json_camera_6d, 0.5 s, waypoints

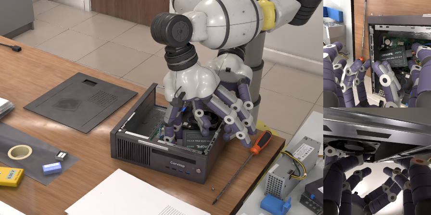R 160 59 1427, -22 88 -43, 97 18 -13, 38, tips 29 -32 234, 29 32 234, -29 32 234, -29 -32 234. L 138 83 1412, 34 84 43, -86 8 51, 202, tips 29 115 235, 29 -115 234, -29 -115 235, -29 115 234. Camera 930, 2 -84 -55
{"right": {"position": [0.160, 0.059, 1.427], "rotation": [0.039, 0.450, 0.892, 0.975, 0.179, -0.133], "gripper": 0.038, "thumb": [0.029, -0.032, 0.234], "index": [0.029, 0.032, 0.234], "middle": [-0.029, 0.032, 0.234], "ring": [-0.029, -0.032, 0.234]}, "left": {"position": [0.138, 0.083, 1.412], "rotation": [-0.390, 0.537, -0.748, -0.857, 0.085, 0.508], "gripper": 0.202, "thumb": [0.029, 0.115, 0.235], "index": [0.029, -0.115, 0.234], "middle": [-0.029, -0.115, 0.235], "ring": [-0.029, 0.115, 0.234]}}

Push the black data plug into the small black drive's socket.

{"right": {"position": [0.160, 0.058, 1.426], "rotation": [0.044, 0.450, 0.892, 0.975, 0.177, -0.137], "gripper": 0.038, "thumb": [0.030, -0.032, 0.235], "index": [0.029, 0.032, 0.234], "middle": [-0.029, 0.032, 0.234], "ring": [-0.029, -0.032, 0.234]}, "left": {"position": [0.139, 0.082, 1.412], "rotation": [-0.392, 0.540, -0.745, -0.851, 0.094, 0.516], "gripper": 0.188, "thumb": [0.029, 0.105, 0.237], "index": [0.029, -0.115, 0.235], "middle": [-0.029, -0.115, 0.234], "ring": [-0.029, 0.115, 0.235]}}
